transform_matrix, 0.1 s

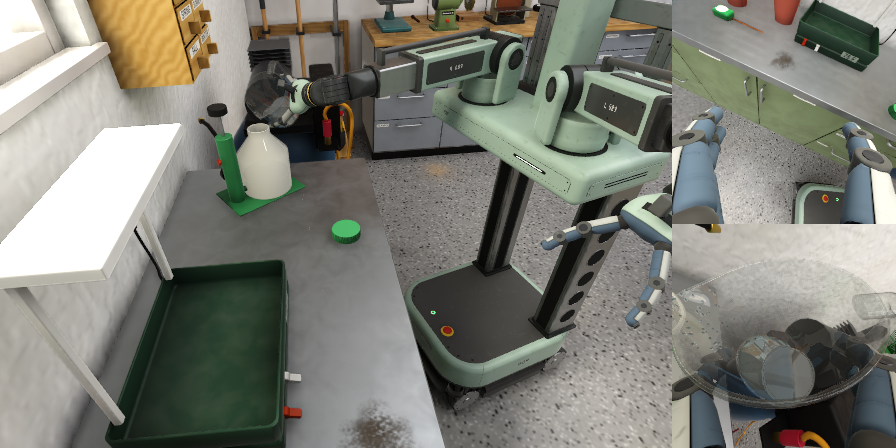R 662 -308 1119, 42 -84 -33, -43 -51 74, 109, tips 0 -68 146, 12 60 147, -12 58 147. L 416 540 1102, 74 -4 -68, 7 -99 14, 126, tips 0 75 145, 12 -74 147, -12 -74 147. Camera 896 791 1537, -27 -74 -62, -93 37 -4
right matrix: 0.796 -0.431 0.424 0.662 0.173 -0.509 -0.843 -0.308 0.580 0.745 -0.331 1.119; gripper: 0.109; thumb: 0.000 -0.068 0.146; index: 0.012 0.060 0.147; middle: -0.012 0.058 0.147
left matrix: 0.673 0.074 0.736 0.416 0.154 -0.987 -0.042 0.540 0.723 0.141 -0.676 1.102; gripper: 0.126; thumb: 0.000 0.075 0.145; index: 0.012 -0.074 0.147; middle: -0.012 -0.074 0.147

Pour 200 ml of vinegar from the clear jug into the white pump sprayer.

right matrix: 0.797 -0.431 0.424 0.662 0.174 -0.508 -0.844 -0.308 0.579 0.746 -0.329 1.120; gripper: 0.095; thumb: 0.000 -0.025 0.146; index: 0.012 0.028 0.147; middle: -0.012 0.025 0.146
left matrix: 0.673 0.074 0.736 0.416 0.153 -0.987 -0.041 0.540 0.723 0.141 -0.676 1.102
